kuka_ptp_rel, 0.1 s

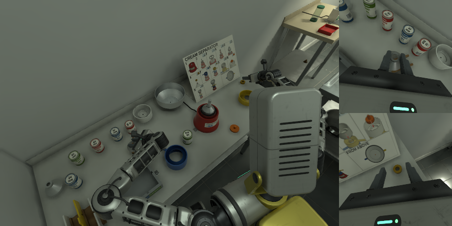R joints 62 64 -53 62 -105 43 -1, 630 -546 76, 78 -7 -63, -9 -100 0, 55. L joints 101 54 -106 118 -139 95 106, 512 315 107, 61 52 -60, 65 -76 0, 25. Torso joints 294. Base. Camera 22 306 873, 58 -24 -78, -45 -89 -6

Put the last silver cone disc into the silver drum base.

L: PTP_REL {A1 0.55, A2 -1.75, A3 1.29, A4 1.21, A5 0.85, A6 -0.26, A7 -1.49}
L: GRIP(0.0)
